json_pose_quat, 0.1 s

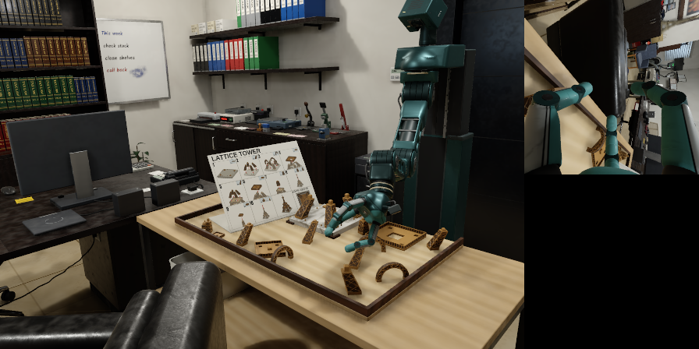R 781 170 182, 86 -25 -44, 11 -76 64, 67, tips 0 -42 152, 36 21 153, -36 21 153. Base. Camera 1526 736 594, -64 -72 -26, -74 67 -4
{"arm": {"position": [0.781, 0.170, 0.182], "rotation": [0.273, 0.821, 0.216, 0.453], "gripper": 0.067, "thumb": [0.000, -0.042, 0.152], "index": [0.036, 0.021, 0.153], "middle": [-0.036, 0.021, 0.153]}, "base": [0.000, 0.000, 0.000]}

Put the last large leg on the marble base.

{"arm": {"position": [0.802, 0.186, 0.176], "rotation": [0.251, 0.811, 0.284, 0.445], "index": [0.036, 0.020, 0.153], "middle": [-0.036, 0.020, 0.153]}}
